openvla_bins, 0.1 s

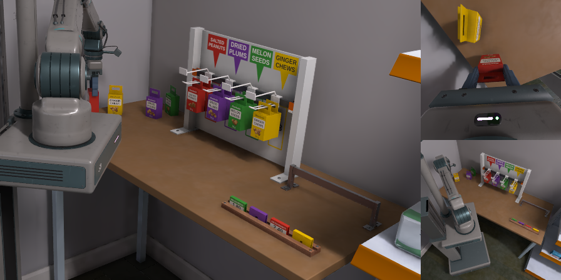R -432 -184 2032, -7 93 36, 33 36 -87, 53. Base. Camera 707, 8 -93 -36

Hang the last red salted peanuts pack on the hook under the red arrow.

130 111 121 128 128 128 120 128 128 128
